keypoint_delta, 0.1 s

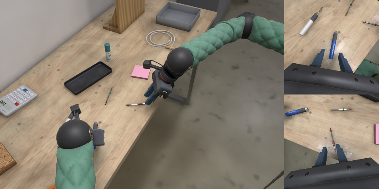R 21 687 611, -50 87 -3, -7 0 100, 30. L -174 689 426, -2 87 50, 100 0 5, 45. Camera 735, 0 74 68, 100 0 0

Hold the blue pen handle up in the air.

R500500500 L502516508
